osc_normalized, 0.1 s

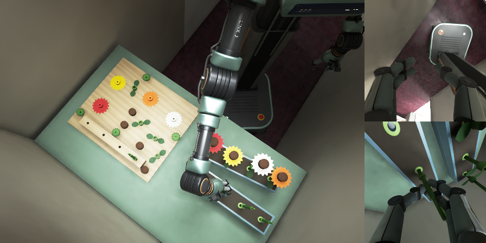R 640 -288 129, 16 49 -86, -54 77 34, 0, tips 0 -7 146, 12 13 147, -12 5 145. L 55 254 -12, 0 3 -100, 1 -100 -3, 39, tips 0 29 145, 12 -28 147, -12 -28 147. Base. Camera 628 -448 1168, -25 1 -97, 2 100 1

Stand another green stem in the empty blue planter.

[-0.003, 0.001, -0.004, 0.000, 0.000, 0.000, 1.00, 0.000, 0.000, 0.000, 0.000, 0.000, 0.000, 0.000, 0.000, 0.000, 0.000, 0.000, 0.000, 0.000, 0.000, 0.000, 0.37, 0.000, 0.000, 0.000, 0.000, 0.000, 0.000, 0.000, 0.000, 0.000, 0.000, 0.000, 0.000]
